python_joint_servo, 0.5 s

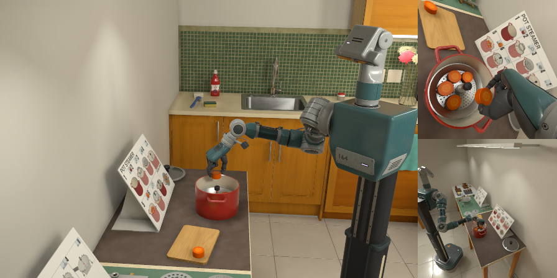R joints -50 27 69 108 64 -67 -31, 146 -600 158, -11 -13 -98, 96 -25 -8, 23, tips 15 20 124, 15 73 125, 6 44 63, -10 42 56, -22 42 51. Torso joints 874. Base. Camera 1199 650 912, -59 -73 -34, -78 62 2
arm.servo_j([-0.872, 0.469, 1.204, 1.885, 1.121, -1.175, -0.544])
arm.gripper.move(0.023)
arm.move_thumb(0.015, 0.020, 0.124)
arm.move_index(0.015, 0.073, 0.125)
arm.move_middle(0.006, 0.044, 0.063)
arm.move_ring(-0.010, 0.042, 0.056)
arm.move_little(-0.022, 0.042, 0.051)
torso.move(0.874)
base.move(0.000, 0.000, 0.000)

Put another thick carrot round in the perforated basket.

arm.servo_j([-0.817, 0.427, 1.099, 1.779, 1.075, -1.064, -0.634])
arm.gripper.move(0.008)
arm.move_thumb(0.016, 0.030, 0.122)
arm.move_index(0.016, 0.061, 0.123)
arm.move_little(-0.021, 0.042, 0.051)
